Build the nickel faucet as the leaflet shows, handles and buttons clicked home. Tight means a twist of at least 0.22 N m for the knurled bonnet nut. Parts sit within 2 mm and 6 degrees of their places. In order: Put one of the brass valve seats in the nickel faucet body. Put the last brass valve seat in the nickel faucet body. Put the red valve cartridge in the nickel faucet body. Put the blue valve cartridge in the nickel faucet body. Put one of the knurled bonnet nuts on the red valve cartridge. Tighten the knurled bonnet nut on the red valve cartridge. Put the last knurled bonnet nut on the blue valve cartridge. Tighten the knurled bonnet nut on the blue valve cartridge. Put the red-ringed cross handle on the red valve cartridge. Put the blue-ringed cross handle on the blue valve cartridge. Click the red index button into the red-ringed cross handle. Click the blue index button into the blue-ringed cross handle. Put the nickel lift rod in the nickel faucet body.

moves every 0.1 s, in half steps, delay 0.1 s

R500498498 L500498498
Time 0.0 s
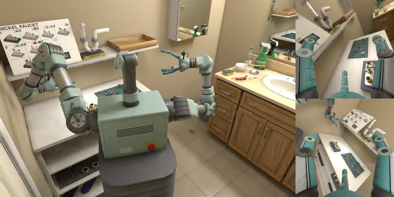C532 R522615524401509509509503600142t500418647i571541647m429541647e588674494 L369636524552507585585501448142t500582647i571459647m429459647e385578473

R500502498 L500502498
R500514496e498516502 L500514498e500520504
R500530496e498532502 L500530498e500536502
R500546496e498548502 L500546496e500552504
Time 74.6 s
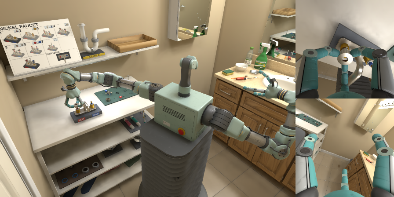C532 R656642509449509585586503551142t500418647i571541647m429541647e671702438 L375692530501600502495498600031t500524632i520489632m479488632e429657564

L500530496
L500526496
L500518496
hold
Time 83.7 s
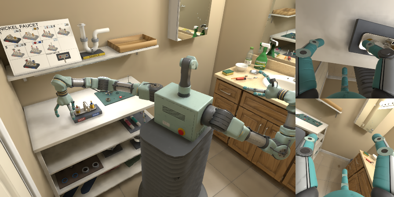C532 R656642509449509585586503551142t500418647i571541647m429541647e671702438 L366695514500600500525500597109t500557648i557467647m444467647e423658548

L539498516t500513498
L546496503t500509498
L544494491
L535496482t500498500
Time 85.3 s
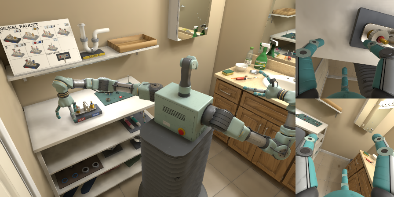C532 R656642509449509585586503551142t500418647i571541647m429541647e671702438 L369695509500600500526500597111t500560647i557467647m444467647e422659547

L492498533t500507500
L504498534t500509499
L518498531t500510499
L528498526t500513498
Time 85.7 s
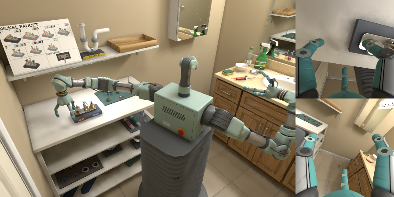C532 R656642509449509585586503551142t500418647i571541647m429541647e671702438 L366695514500600500525500597110t500558648i557467647m444467647e423658548

L539496516t500513498
L546496505t500510498
L534494506
L519498513t500499500
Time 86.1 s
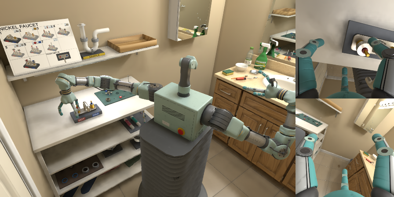C532 R656642509449509585586503551142t500418647i571541647m429541647e671702438 L371695519500600500525500597120t500573645i557467647m444467647e425659556

Lt500495501
L500500506t500494501
Lt500495501
hold
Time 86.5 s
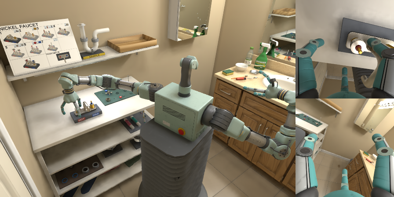C532 R656642509449509585586503551142t500418647i571541647m429541647e671702438 L373695521500600500526500597117t500568646i557467647m444467647e427659559

hold
L497498488
L497498480
L506498476
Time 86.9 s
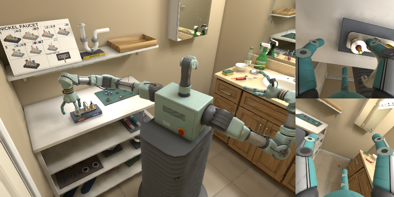C532 R656642509449509585586503551142t500418647i571541647m429541647e671702438 L373695521500600500526500597115t500566646i557467647m444467647e427659558

L518498475t500498500
L522498471t500495501
L518498465t500494501
L508498461t500493501
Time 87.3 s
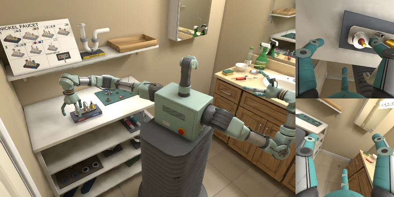C532 R656642509449509585586503551142t500418647i571541647m429541647e671702438 L375695517500600500526500597118t500570646i557467647m444467647e426659558

L498498462t500492501
L484498467t500491501
L474498474t500492501
L467500482
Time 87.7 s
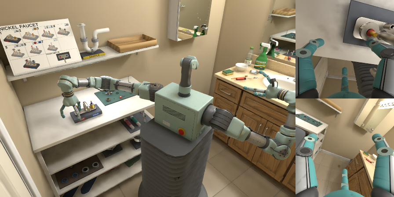C532 R656642509449509585586503551142t500418647i571541647m429541647e671702438 L375695510500600500527500596114t500564647i557467647m444467647e425660554

L461500492
L462500502t500502500
L465498512t500504500
L473498522t500505500
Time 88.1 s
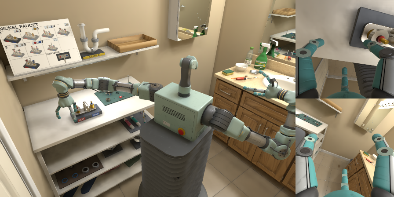C532 R656642509449509585586503551142t500418647i571541647m429541647e671702438 L369695509500600500526500597112t500561647i557467647m444467647e423659548

L482498529t500505499
L494498534t500507499
L504498538t500508499
L518498533t500510499
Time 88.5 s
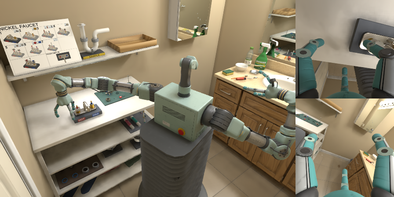C532 R656642509449509585586503551142t500418647i571541647m429541647e671702438 L365695514500600500525500597111t500559647i557467647m444467647e422658547

L530498526t500511498
L541498515t500511498
L548496503t500511498
L551494489
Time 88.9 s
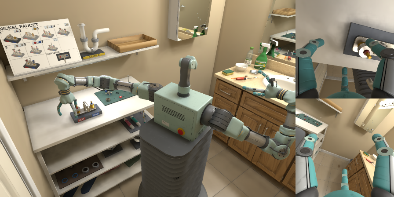C532 R655642509449509585586503551142t500418647i571541647m429541647e671702438 L369695519500600500524500597118t500570646i557467647m444467647e425658554

L539494480
Re500500498 L526498472t500498500e500510500
L516502469t500495501
L504502464t500494501
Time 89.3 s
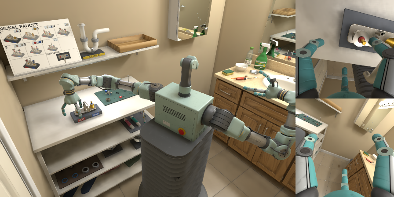C532 R657642509449509585586504551142t500418647i571541647m429541647e671702438 L376694516500600500526500597119t500572645i557467647m444467647e427659558

L494498464t500495501
L482496469t500495501
L476498473t500495501
L479500477t500496501
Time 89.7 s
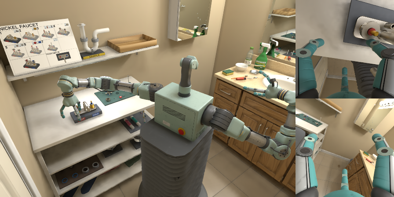C532 R656642509449509585586503551142t500418647i571541647m429541647e671702437 L375694510500600500526500596115t500566646i557467647m444467647e425660554

L491500483
L508498496t500500501
L523498511t500502500
L528498524
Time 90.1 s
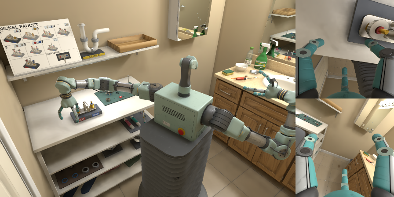C532 R656642509449509585586503551142t500418647i571541647m429541647e671702437 L374695508500600500526500597114t500564647i557467647m444467647e423660550

L524498531t500501499
L512498533
L502498534
L492498535
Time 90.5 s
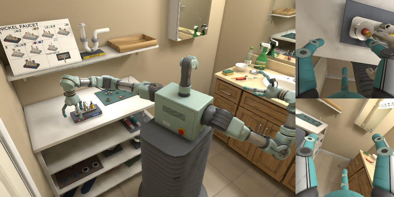C532 R656642509449509585586503551142t500418647i571541647m429541647e671702437 L378695514500600500526500597115t500565647i557467647m444467647e426660557

L484500533
L476498528
L471498520
L479498509
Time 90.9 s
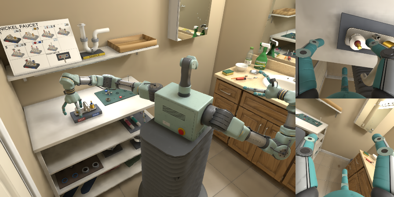C532 R656642509449509585586503551142t500418647i571541647m429541647e671702437 L375695520500600500526500597115t500565646i557467647m444467647e427659560

hold
hold
hold
L497498490
L497498484
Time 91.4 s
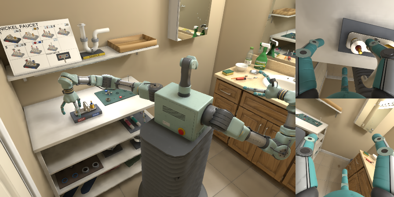C532 R656642509449509585586503551142t500418647i571541647m429541647e671702437 L373695521500600500526500597115t500565646i557467647m444467647e427659559

L509498477
L520498475
L524498468t500496501
L520498465t500495501
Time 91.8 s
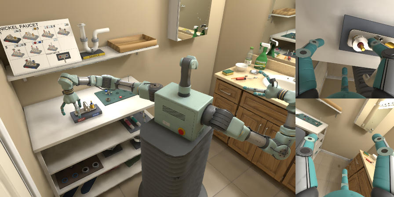C532 R656642509449509585586503551142t500418647i571541647m429541647e671702437 L374695518500600500526500597117t500569646i557467647m444467647e426659558

L507498459t500494501
L495498460t500494501
L484498465t500494501
L474498474
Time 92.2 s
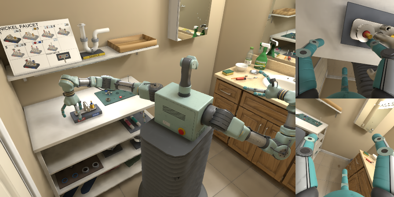C532 R656642509449509585586503551142t500418647i571541647m429541647e671702437 L377695512500600500526500597116t500567646i557467647m444467647e425660555

L465498484
L462498494t500500499
L462500506t500502500
L467500514t500503500
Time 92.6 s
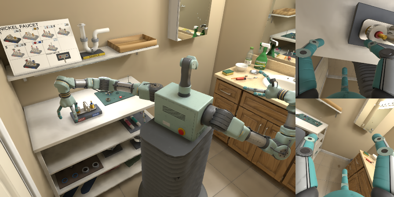C532 R656642509449509585586503551142t500418647i571541647m429541647e671702437 L371695509500600500526500597112t500562647i557467647m444467647e423659549

L473498524t500504500
L482498531t500506499
L494498534t500507499
L504498536t500508499
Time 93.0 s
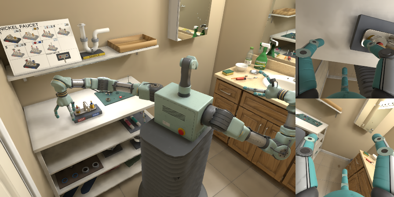C532 R656642509449509585586503551142t500418647i571541647m429541647e671702437 L366695512500600500526500597111t500560647i557467647m444467647e422658547

L506498530t500511499
L504500526t500514498
L514500527t500516498
L527498522t500508498
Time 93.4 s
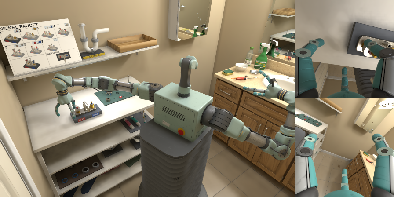C532 R656642509449509585586503551142t500418647i571541647m429541647e671702437 L365695517500600500525500597115t500565647i557467647m444467647e423658550

L539496516t500498500
L540498505t500494501
L528498500
Lt500497501
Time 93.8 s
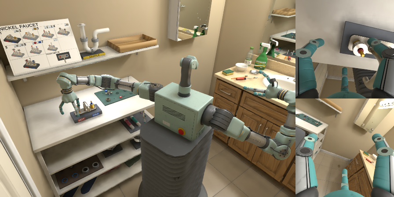C532 R656642509449509585586503551142t500418647i571541647m429541647e671702437 L372695521500600500526500597117t500569646i557467647m444467647e426658558

hold
hold
hold
hold
L497498488
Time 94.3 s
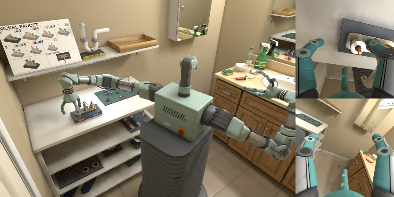C532 R656642509449509585586503551142t500418647i571541647m429541647e671702437 L373695521500600500526500597115t500566647i557467647m444467647e427659559

L499498482
L509498477
L519498477t500498500
L522498471t500496500e498510500
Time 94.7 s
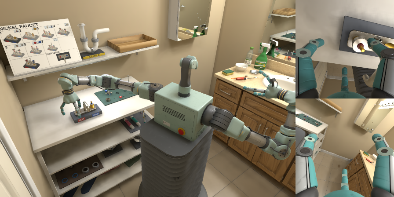C532 R656642509449509585586503551142t500418647i571541647m429541647e671702437 L374695519500600500526500597117t500569646i557467647m444467647e426659558

L520498467t500495500e496508494
L510498463t500494501e493506484
L500498462t500494501e491502479
L488500465t500494501e486500471
